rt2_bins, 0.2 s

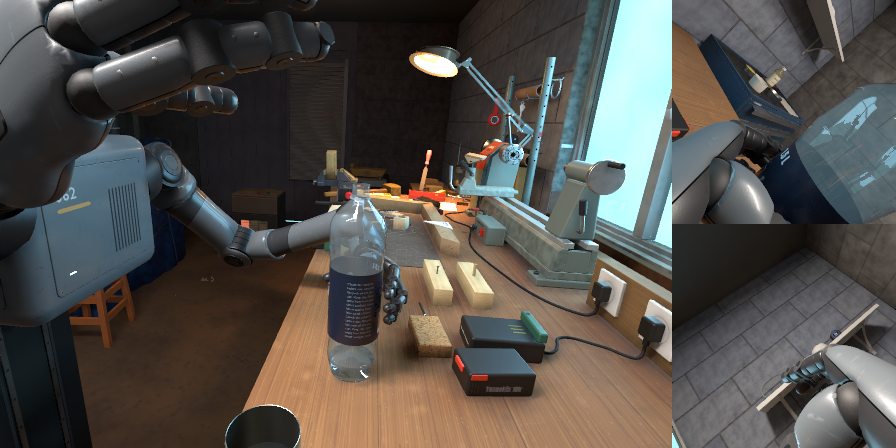R 468 -308 462, 75 65 15, 53 -72 44, 96, tips 17 -13 122, 29 106 124, 6 107 125, -18 107 121. L 535 42 158, -50 -86 -9, -87 49 5, 96, tips 17 13 122, 29 -106 123, 6 -107 125, -18 -107 121. Camera 544 -523 428, -9 96 -27, 99 10 4

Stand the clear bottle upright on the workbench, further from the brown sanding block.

0 128 128 128 128 128 128 0 128 128 128 128 128 128 128 128 128 128 128 128 137 143 135 128 128 128 0 128 128 128 128 128 128 128 128 128 128 128 128
